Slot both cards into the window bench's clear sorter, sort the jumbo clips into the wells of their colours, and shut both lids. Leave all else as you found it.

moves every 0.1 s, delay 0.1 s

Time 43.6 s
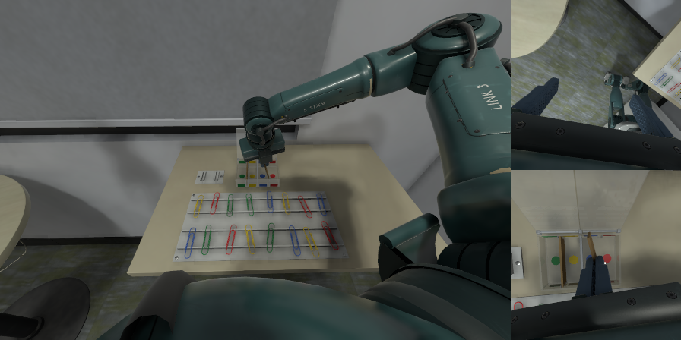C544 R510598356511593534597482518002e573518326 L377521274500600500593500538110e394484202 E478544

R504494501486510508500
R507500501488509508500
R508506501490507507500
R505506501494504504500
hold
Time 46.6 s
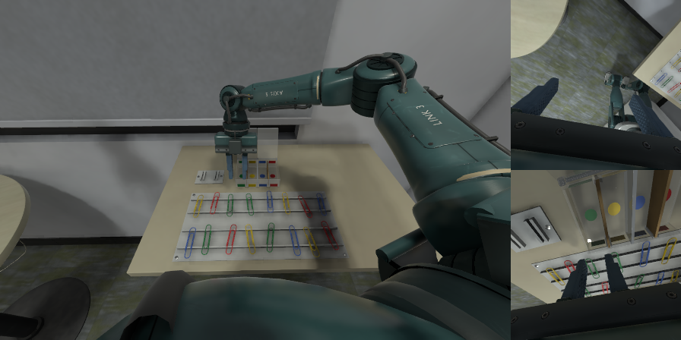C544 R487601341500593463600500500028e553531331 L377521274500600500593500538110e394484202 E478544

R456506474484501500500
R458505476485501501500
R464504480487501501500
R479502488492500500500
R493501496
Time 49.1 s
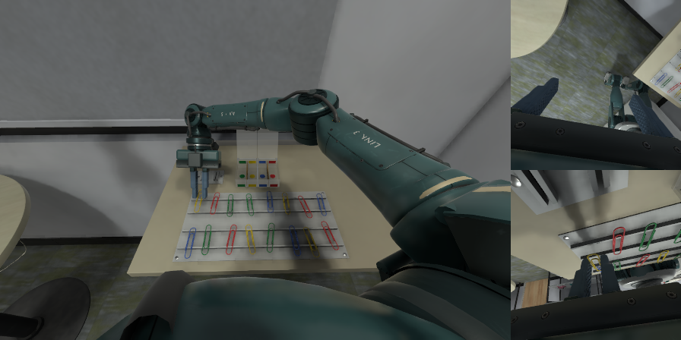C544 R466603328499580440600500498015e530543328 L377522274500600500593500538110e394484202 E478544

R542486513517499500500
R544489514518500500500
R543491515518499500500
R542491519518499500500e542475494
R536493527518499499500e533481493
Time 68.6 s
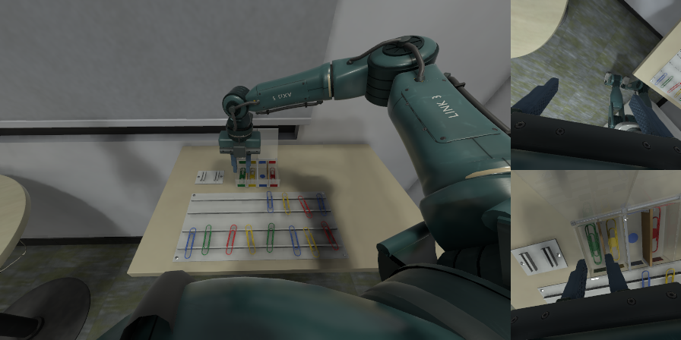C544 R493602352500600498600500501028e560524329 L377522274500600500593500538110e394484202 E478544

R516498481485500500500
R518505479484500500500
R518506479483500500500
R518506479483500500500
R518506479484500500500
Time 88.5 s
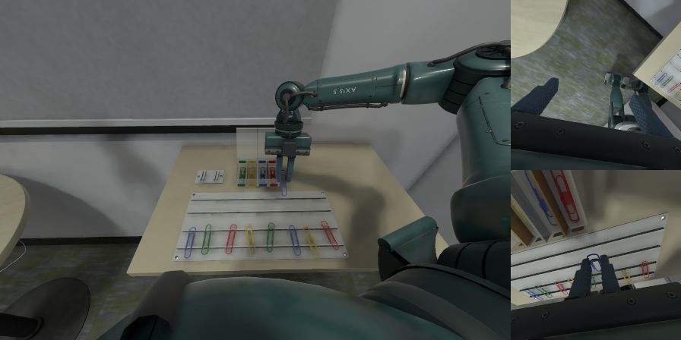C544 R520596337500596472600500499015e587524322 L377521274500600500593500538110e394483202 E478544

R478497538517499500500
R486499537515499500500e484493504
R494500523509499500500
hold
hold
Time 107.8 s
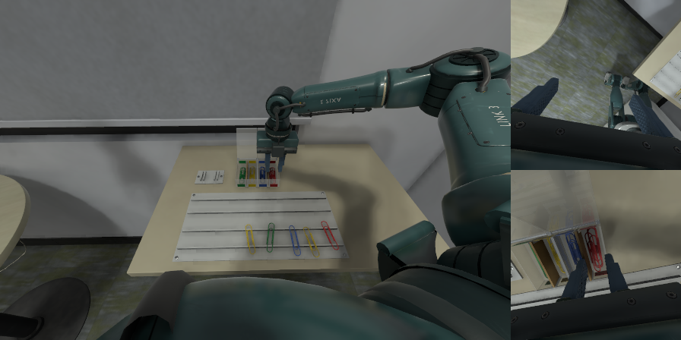C544 R518603354500600500600500501028e583528324 L377521274500600500593500538110e394484202 E478544

R500497498
R497488490497500500500
R493481481493499499500e498490499
R489489469489497499500e492493502
R487501460485496498500
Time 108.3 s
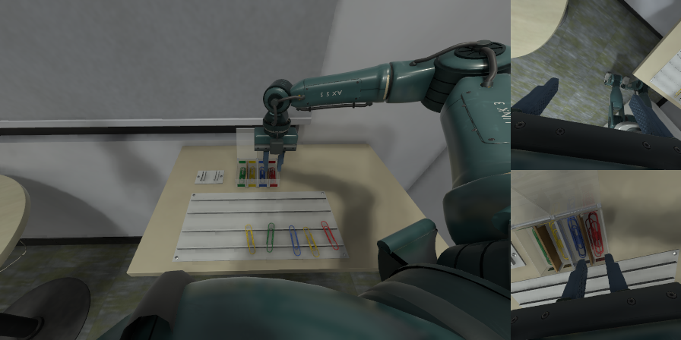C544 R515598348501600494600499502028e583525324 L377521274500600500593500538110e394484202 E478544

R486506456483496498500
R485506456482496498500
R485506456482496498500
R485506457482496499500
R485506457483496499500e482510506
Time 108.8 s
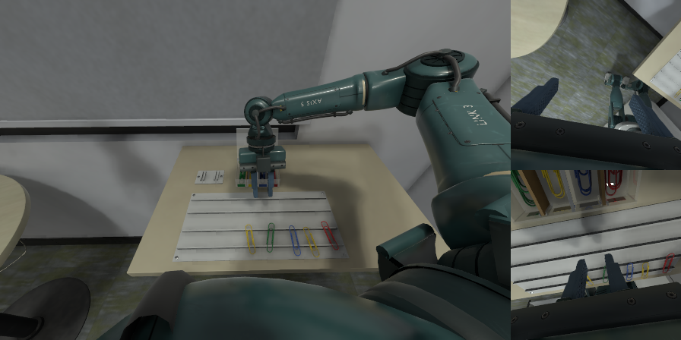C544 R507601324506592462599498510028e575529327 L377521274500600500593500538110e394484202 E478544

R485507456483496498500e480510506
R486506459484496498500
R487505464485497499500
R493503479491499500500
R498501493497500500500
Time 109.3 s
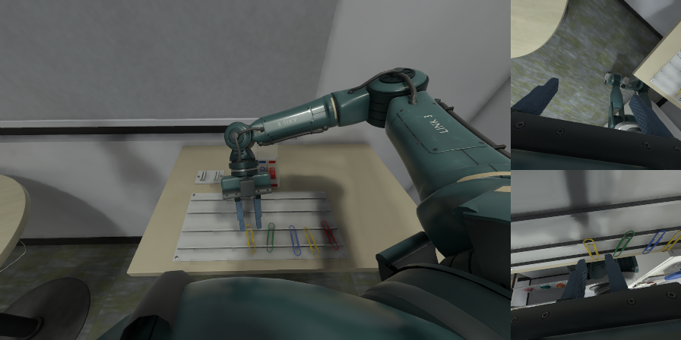C544 R500604302512577438598500518028e564536330 L377521274500600500593500538110e394483202 E478544

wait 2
R500500501
hold
R500500501
R500500501
R500500501
hold
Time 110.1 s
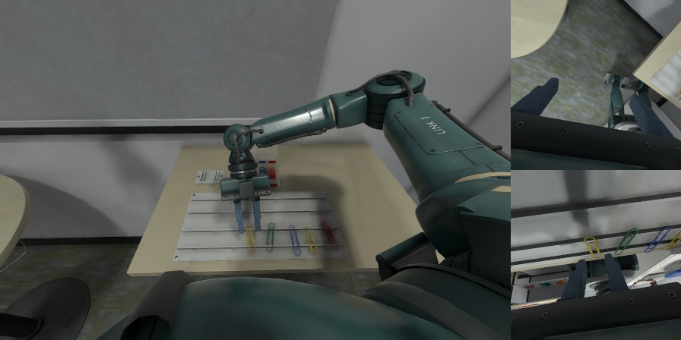C544 R499604302511577437598500517028e564537331 L377521274500600500593500538110e394483202 E478544

hold
hold
R499507500500499500500
R499514500
R499515500
R500511500
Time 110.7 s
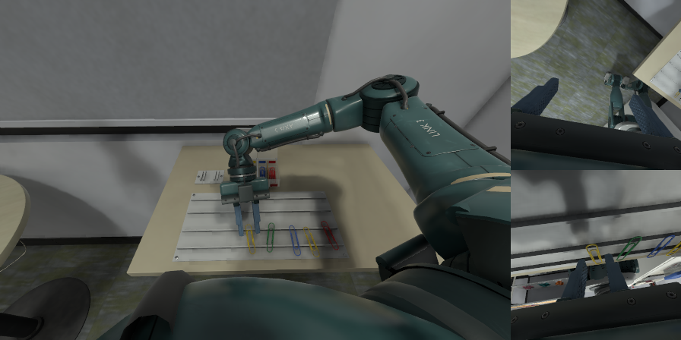C544 R499608302512577437598500518028e563539331 L377521274500600500593500538110e394483202 E478544

R500506500
R500502500
hold
R500500500500500500485
hold
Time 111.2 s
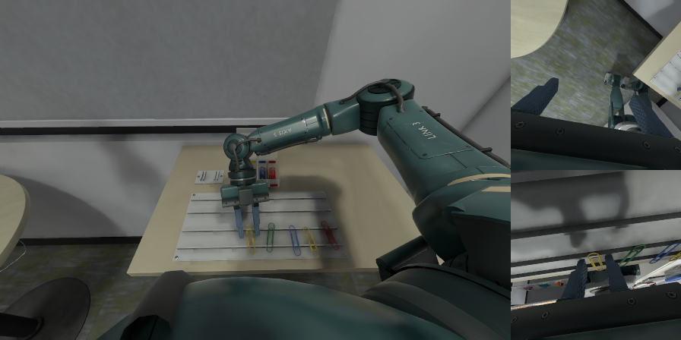C544 R499611302512577437598500518027e562540331 L377521274500600500593500538110e394483202 E478544

hold
hold
R500497500500500500497
R501486504501500500497
R501474510504501501500
R501475524509502501500e507478498
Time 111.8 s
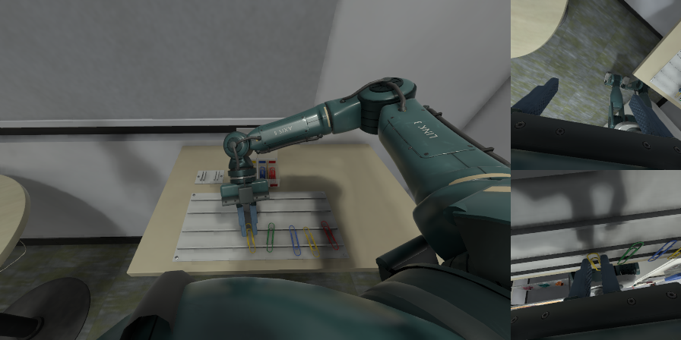C544 R499608303512577438598500518015e563539331 L377521274500600500593500538110e394483202 E478544

R501480537515504501500e507476497
R501486543517504501500e509478496
R502489546518504502500
R502491546518504502500
R501492547518504502500
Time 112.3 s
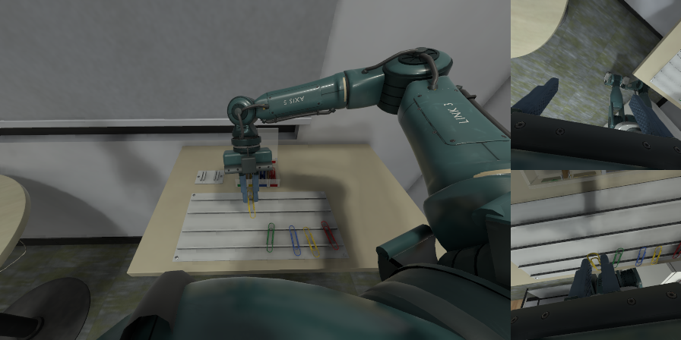C544 R500598323506591459599498512015e567528329 L377521274500600500593500538110e394484202 E478544

R500494547518505502500
R500496546518505502500e501488497
R501498544517504501500e499491498
R500499539515503501500e500496499
R499500523509502501500
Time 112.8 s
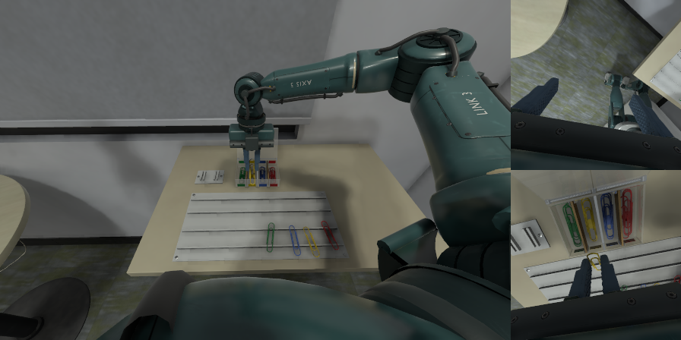C544 R501594348501600492600499503015e569522328 L377521274500600500593500538110e394483202 E478544

R500500508
R500500501501500500500
hold
R500501499
R499510499
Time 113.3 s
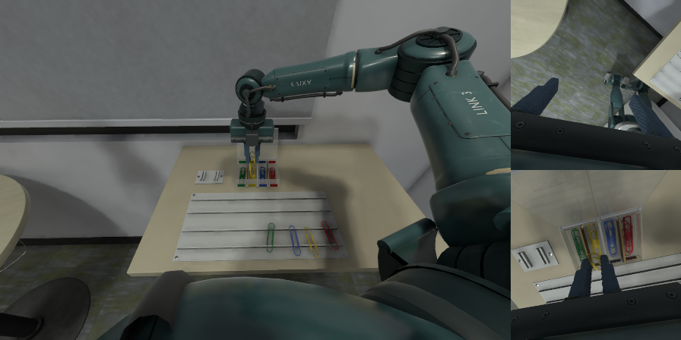C544 R501594354500600500600500501015e569522328 L377521274500600500593500538110e394484202 E478544

R499519500
R500521501
R500518500501500501513
R500510500
R500503500500500500500
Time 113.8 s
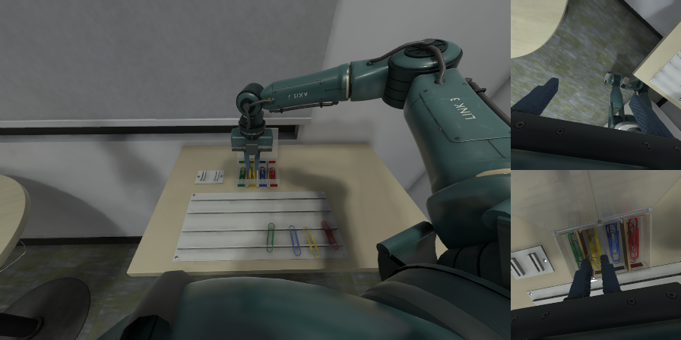C544 R500603354500600501600500501020e568526329 L377521274500600500593500538110e394484202 E478544

hold
R500498498499500500500
R503489490497501500500
R505481480494501500500
R507487469489502501500
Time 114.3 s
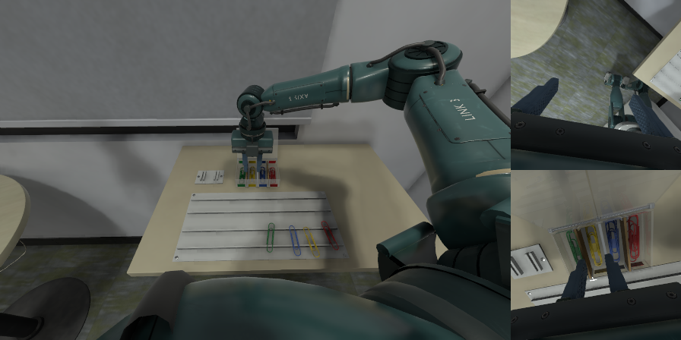C544 R501602352500600499600500501028e569526328 L377521274500600500593500538110e394483202 E478544

R509499461484503501500e514502497
R511506457482504501500
R510506456482504501500
R510506456483504501500
R510507456483504501500
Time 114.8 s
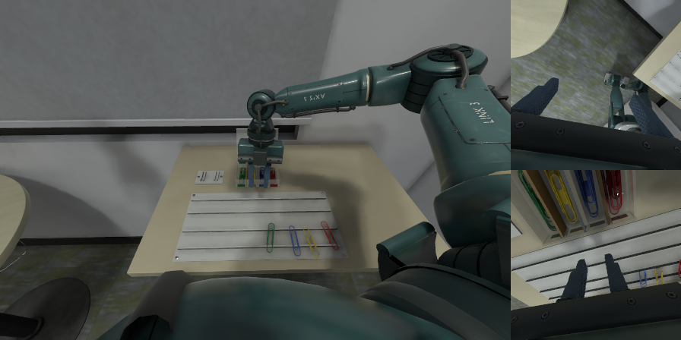C544 R506600332497596471600502494028e577528327 L377522274500600500593500538110e394484202 E478544

R510506457482503501500e514510496
R510506458482503501500
R509506460484503501500
R508505464486503501500
R505502479491502500500
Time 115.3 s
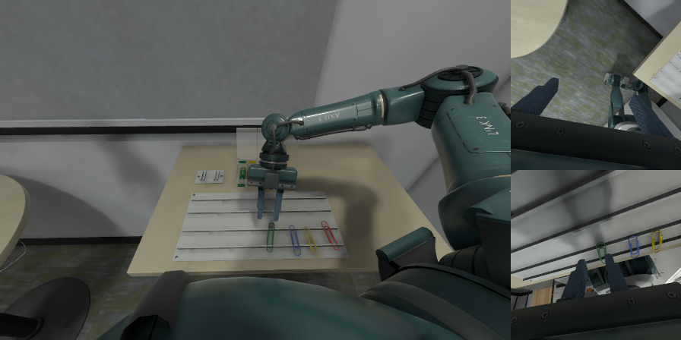C544 R511604308492582443599501487028e585534324 L377521274500600500593500538110e394483202 E478544

R502501493
hold
hold
R500507501500500501500
R500514501
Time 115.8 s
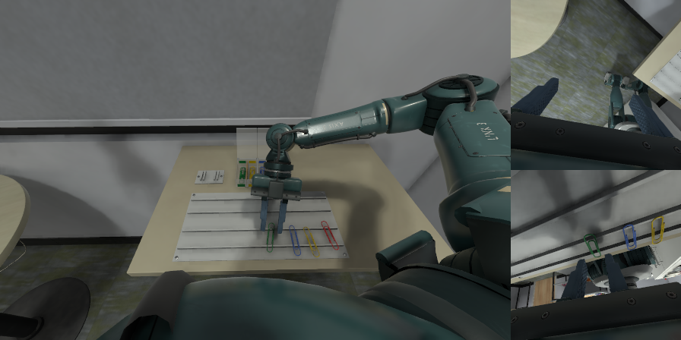C544 R512604302491577437599500485028e587536324 L377521274500600500593500538110e394483202 E478544

R500515501
R500511501
R500507500
hold
hold
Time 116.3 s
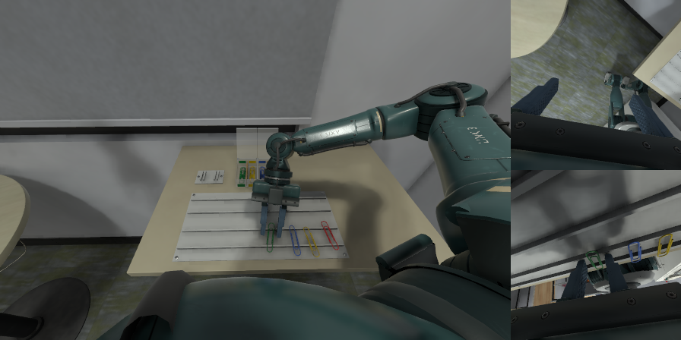C544 R512611302490577437599500486028e586540324 L377521274500600500593500538110e394483202 E478544

R500499500500500500485
hold
hold
hold
R499498501500500500496
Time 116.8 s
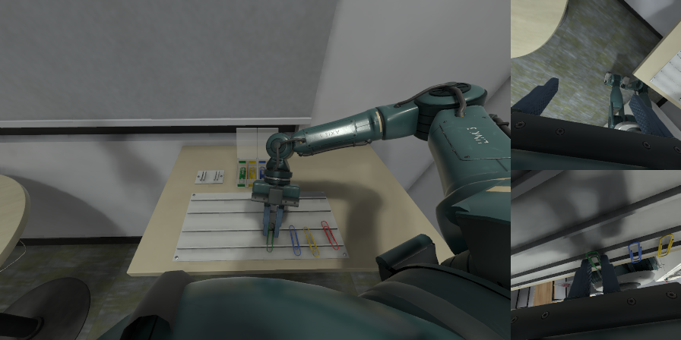C544 R512610302490577437599500486015e586540324 L377521274500600500593500538110e394483202 E478544

R498486504501499500500e497489501
R495474510503499500500e496483501
R488475523509498499500
R481482535515497499500
R478488542518496499500
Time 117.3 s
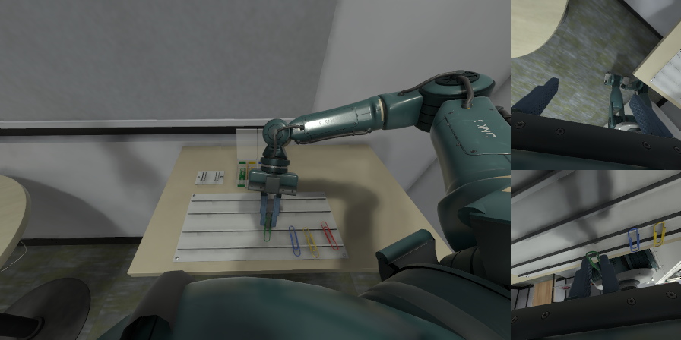C544 R509603308492581442599501487015e583534325 L377522274500600500593500538110e394484202 E478544

R477491544519496499500
R477492544518496499500e473482505
R478492545518497499500
R481494547519497499500
R485496547519496499500
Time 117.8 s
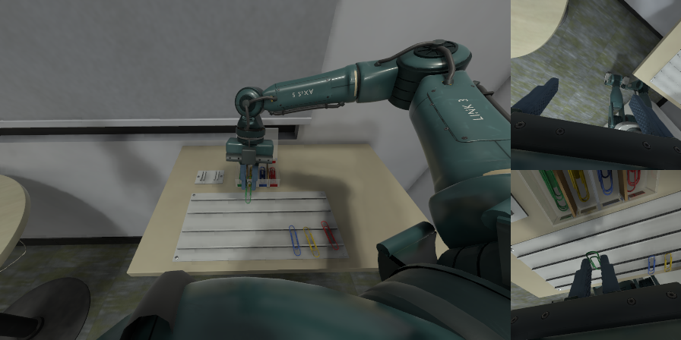C544 R497596332497596472600502495015e569525328 L377521274500600500593500538110e394483202 E478544

R490498545517496499500
R493499540515497499500
R496500524509499500500
R499500508504500500500
hold
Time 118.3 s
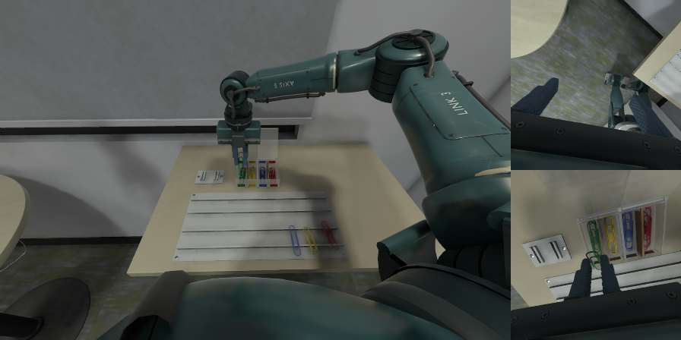C544 R492595353500600499600500501015e561523329 L377521274500600500593500538110e394483202 E478544

hold
hold
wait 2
R500501499
hold
hold
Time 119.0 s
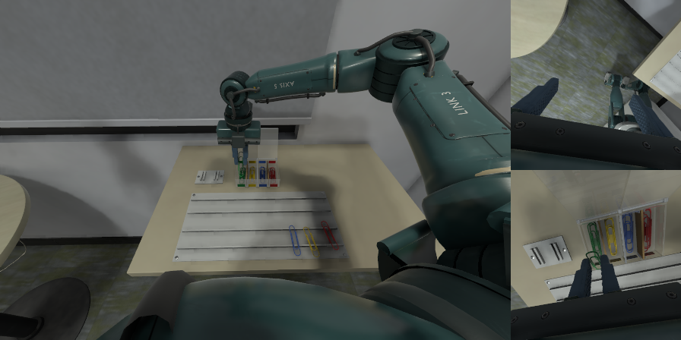C544 R492595353500600500600500501015e561523329 L377521274500600500593500538110e394484202 E478544

hold
R500509500
R500517501e498505501
R500518501e497504501
R500515500500500500513
R500509500
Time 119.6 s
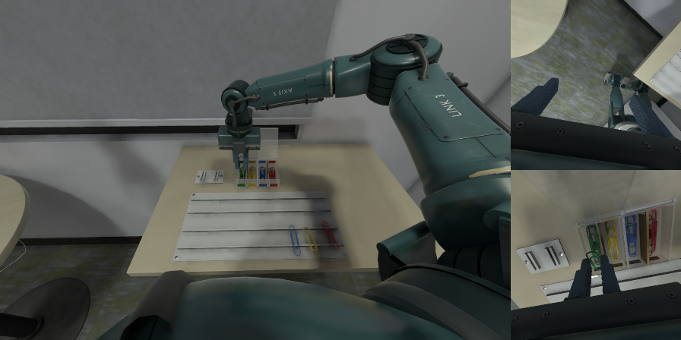C544 R492601354500600500600500501015e560524329 L377521274500600500593500538110e394483202 E478544

hold
hold
R501498498
R507489491498499500500
R514481481495499500500
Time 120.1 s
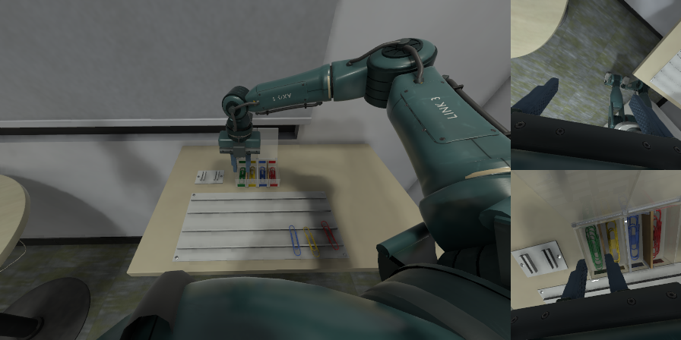C544 R492603353500600500600500501028e560525330 L377521274500600500593500538110e394483202 E478544

R521488469490499500500
R527500461486499500500
R529506458485499499500
R530507456485499499500e528505493
R530507456485499499500
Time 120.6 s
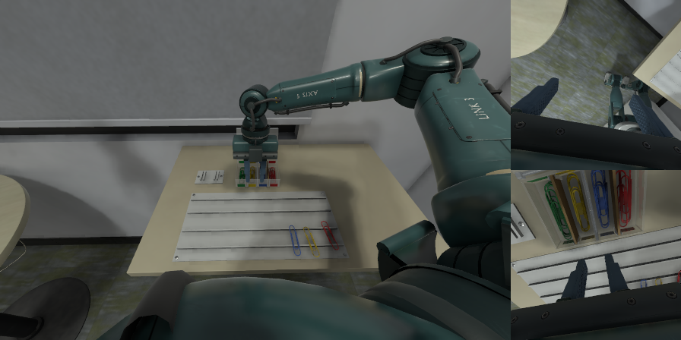C544 R504599336500598481600500503028e574525327 L377521274500600500593500538110e394483202 E478544

R530506457485499499500
R531507457484499499500
R530507458484499500500
R527506461486499500500e522510489
R523505466488499499500e519507490
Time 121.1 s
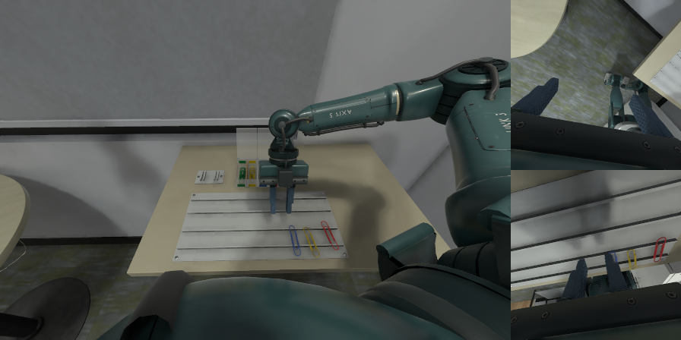C544 R521603312501589454600501504028e590531322 L377521274500600500593500538110e394484202 E478544

R513503480493499499500e509504495
hold
hold
R500500500
R500501500
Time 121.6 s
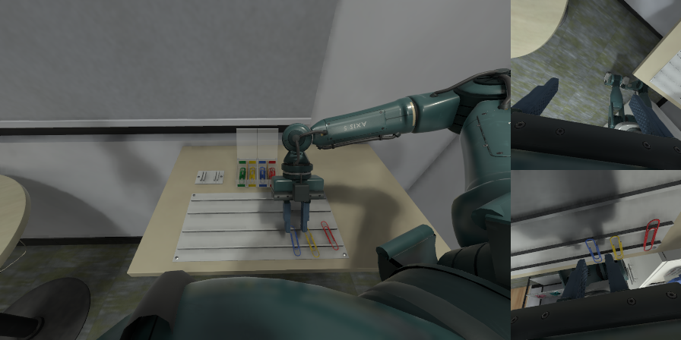C544 R527605303503583444600500506028e595533319 L377522274500600500593500538110e394484202 E478544

R500507501
R499514501
R499515500
R499512500
R500506500
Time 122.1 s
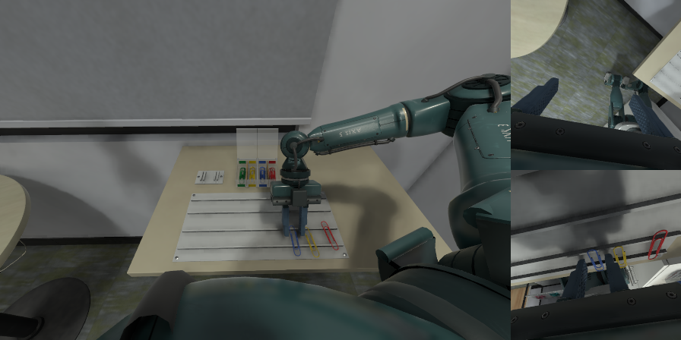C544 R527610303503583444600500506028e593535320 L377522274500600500593500538110e394484202 E478544

R500502501500500500500
hold
R500500500500500500485
hold
hold
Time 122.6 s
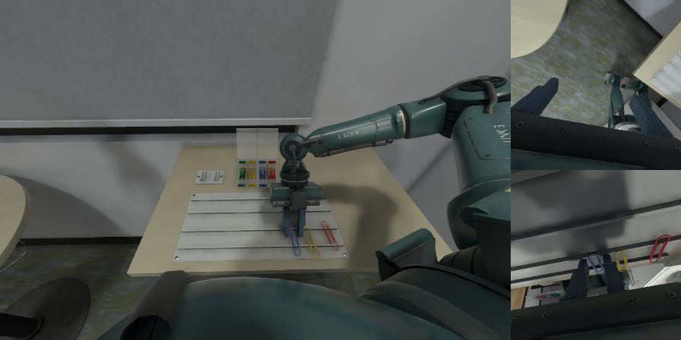C544 R527611303503583444600500506019e593536320 L377522274500600500593500538110e394484202 E478544

hold
R499492502
R498478505501500500497
R493472516505500500500
R485477531511501500500e489482504
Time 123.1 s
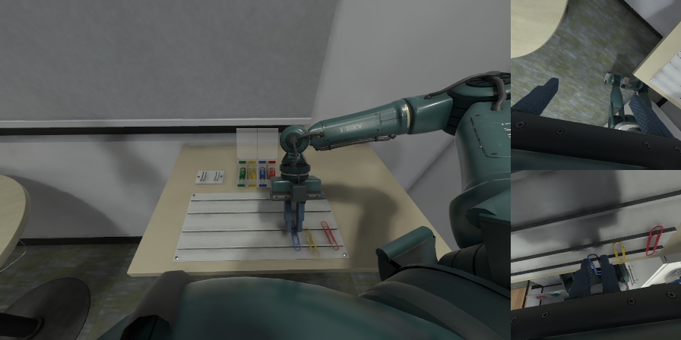C544 R526605305503584446600500506015e593534320 L377522274500600500593500538110e394484202 E478544

R480484542514501500500
R479488546515501501500
R479490547516501501500
R480492548516501501500e480488507
R482493549516501501500
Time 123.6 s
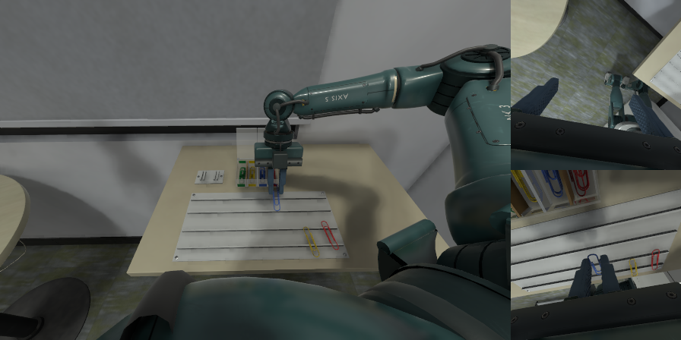C544 R515597329501596470600500504015e585527323 L377521274500600500593500538110e394483202 E478544

R486495550516502501500
R490497549515502501500
R493499546514501500500
R496500534511501500500
R499501515
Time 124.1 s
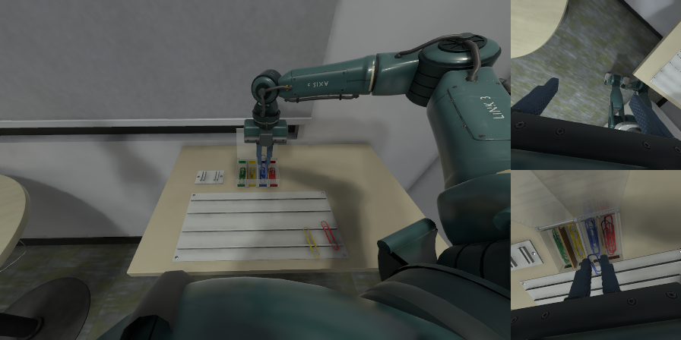C544 R509595354500600497600500501015e577524326 L377521274500600500593500538110e394484202 E478544

hold
hold
hold
R499509499e499500500
R499518498e498503501
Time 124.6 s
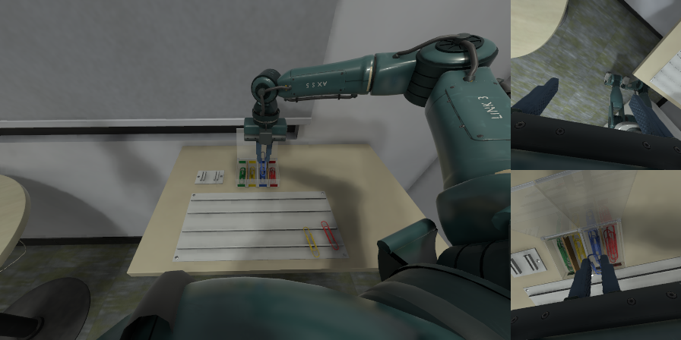C544 R509595357500600500600500501015e576524326 L377521274500600500593500538110e394483202 E478544

R499520499
R499516500500500501513
R500509500
hold
hold
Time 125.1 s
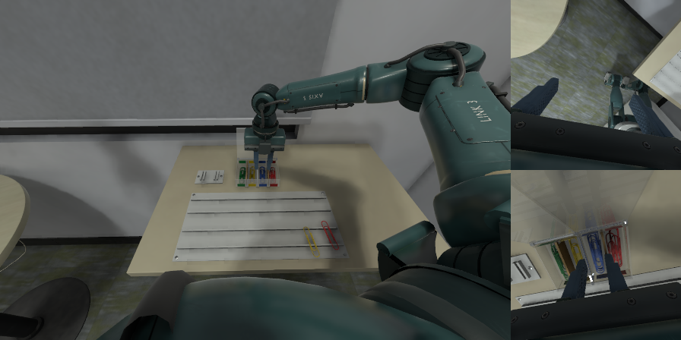C544 R509603356499600500600501501028e575526327 L377521274500600500593500538110e394483202 E478544

R501498498
R505489490498499499500
R510481480495498499500
R517488467491498499500
R522500458487497499500
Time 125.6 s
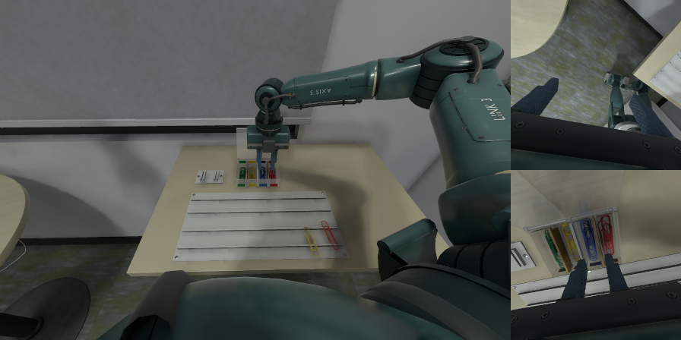C544 R512598350500600495600500503028e578524326 L377521274500600500593500538110e394483202 E478544

R524507454485496499500e521505492
R523507453484496498500e520505492
R523506454485496498500e518508492
R524507454485496499500e520509490
R524507453484496499500e519510490
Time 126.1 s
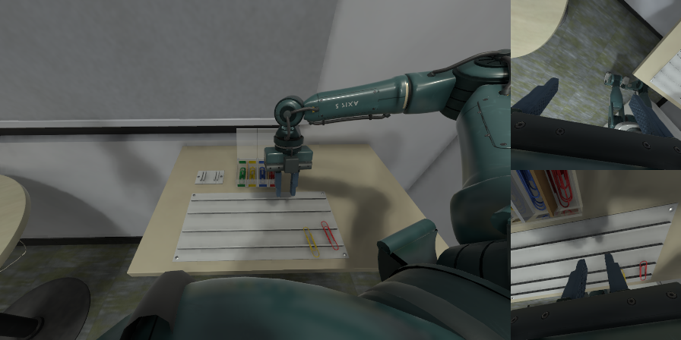C544 R526602322504594465599499510028e593528320 L377521274500600500593500538110e394484202 E478544

R523506454484496498500e517510491
R522506458486497498500e515510491
R519506464488497499500e512508492
R511503479493498500500e507505495
R503501493
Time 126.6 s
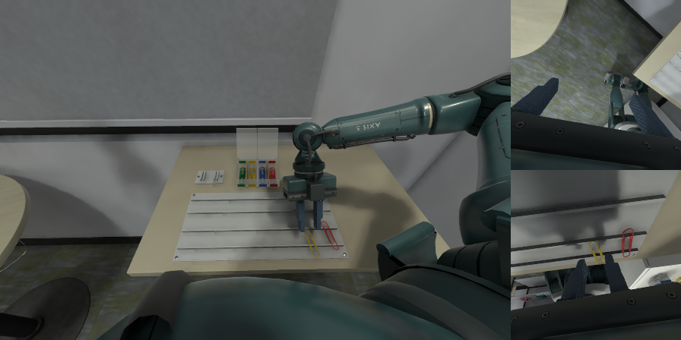C544 R536605302508583445599501516028e599533316 L377521274500600500593500538110e394484202 E478544

hold
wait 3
R500500501
hold
hold
hold
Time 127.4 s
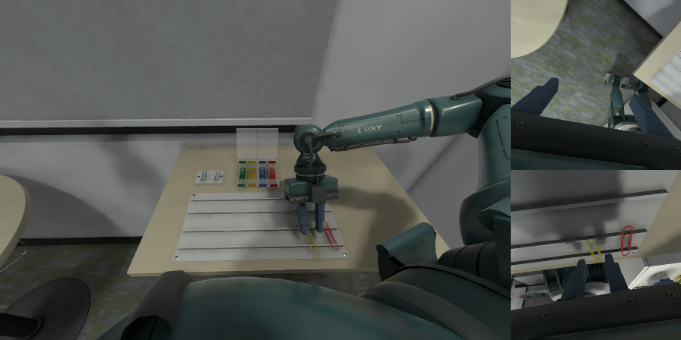C544 R536605302508583445599501516028e600533315 L377522274500600500593500538110e394484202 E478544

R499507500500500499500
R499514500499499499500
R500515500
R500511500
R500506500
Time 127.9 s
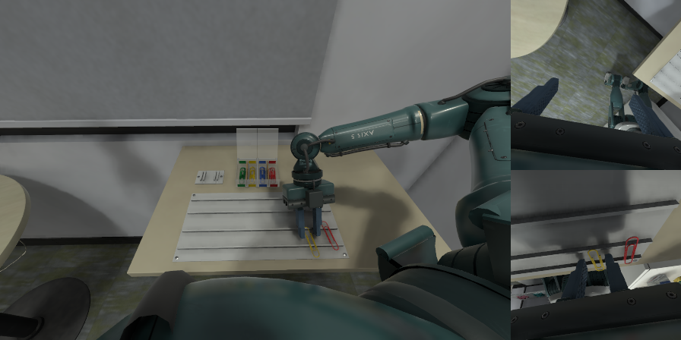C544 R536610302510582444599500517028e598535317 L377522274500600500593500538110e394484202 E478544

hold
hold
R500500500501500500485
hold
hold
hold
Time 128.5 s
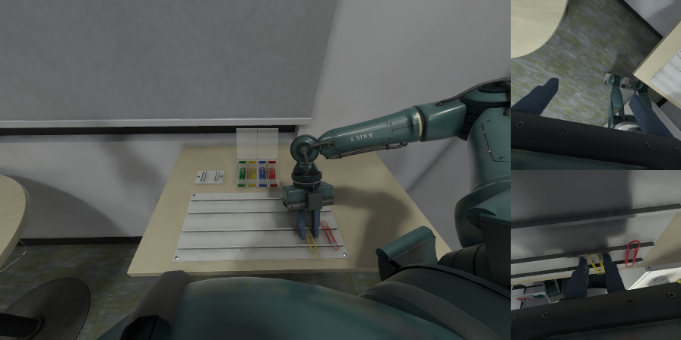C544 R536611302510583445599500517016e598535317 L377522274500600500593500538110e394484202 E478544

R500498501
R498486503500500500497
R494475507
R483476518505502500500
R472482530511503501500e482483510
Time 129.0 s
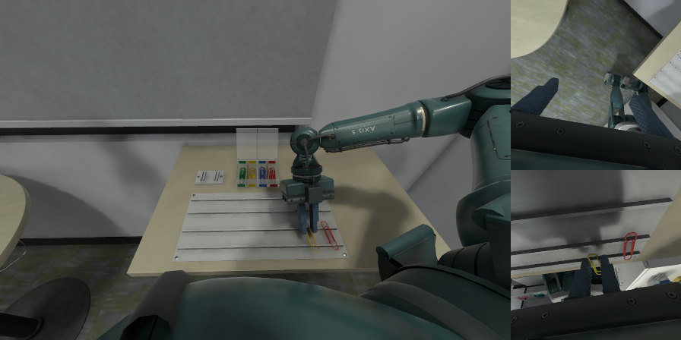C544 R535605303510583445599500517015e598534317 L377522274500600500593500538110e394484202 E478544

R468487535513503501500
R466491536513504501500
R465493537513504501500
R466493538513503502500
R467493539514503502500e472489509
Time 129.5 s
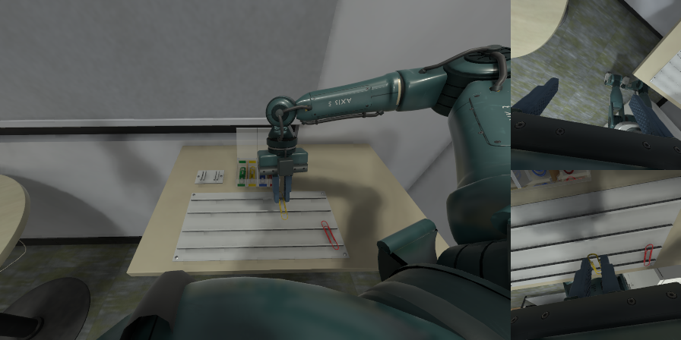C544 R518598322506594465599498510015e585526323 L377521274500600500593500538110e394483202 E478544

R470494540514504501500e474488507
R475495543513504501500e476492506
R480497545513504502500e479497505
R486499545513503502500e485498503
R492500540511503501500
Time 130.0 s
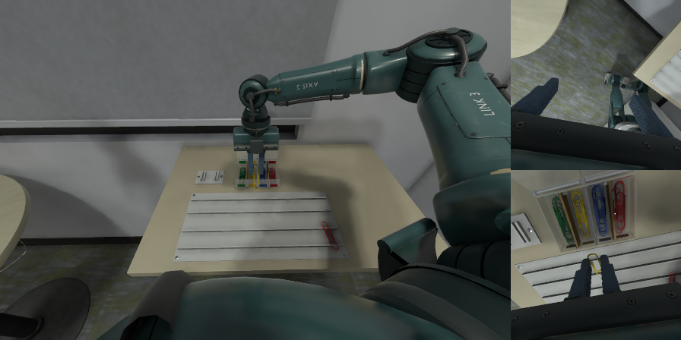C544 R503595345502599489600499503015e571522327 L377522274500600500593500538110e394484202 E478544

R497500524506502501500
hold
R500500500501500500500
hold
R500500500
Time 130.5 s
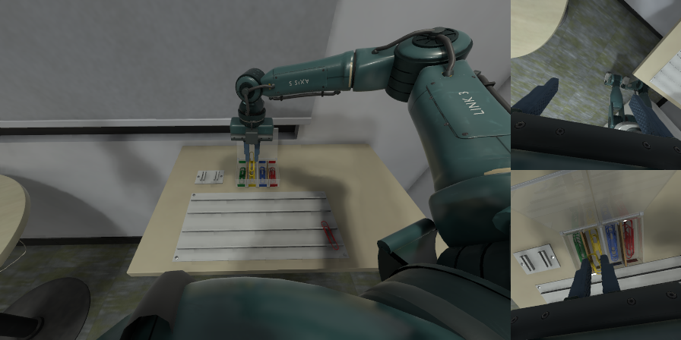C544 R500594356500600500600500500015e567522328 L377521274500600500593500538110e394484202 E478544

R500502500
R500510500
R501518500500499501500
R501520500
R500517500500500500513
